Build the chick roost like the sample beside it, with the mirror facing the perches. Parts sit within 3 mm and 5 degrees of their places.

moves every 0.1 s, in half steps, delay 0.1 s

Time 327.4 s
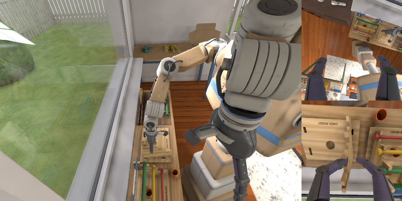C542 R494695369498600500498500400016t500486642i500519647e517595409 L533583291500600500470500595126t500575646i500426647e590523297

Rt500491505
Rt500487507
Rt500483509
Rt500480509
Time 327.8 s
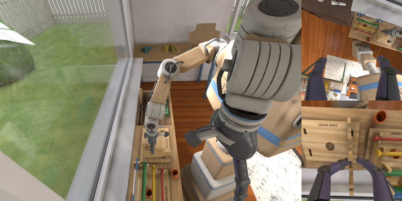C542 R495696369498600500498500400011t500491640i500519647e518595409 L533584291500600500470500595126t500575646i500426647e590523297

R512516501t500478510
R510512500t500476509
R508508498500500500500t500477508
R508506496t500480506
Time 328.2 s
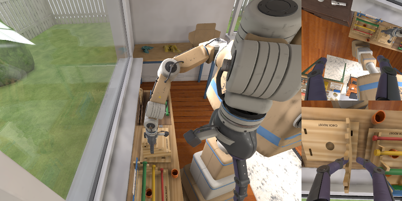C542 R494694368498600501498501400022t500480646i500519647e518595408 L533584291500600500470500595126t500575646i500426647e590523297

R506502494
R506496494t500498501
R504494496498500500500t500505500
R500494500t500509499
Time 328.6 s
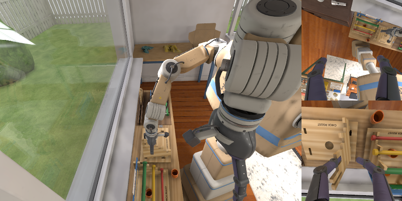C542 R494694366498600501499501400037t500465651i500519647e519594407 L533583291500600500470500595126t500575646i500426647e590523297

Rt500511498
Rt500510497
Rt500509497
Rt500507497
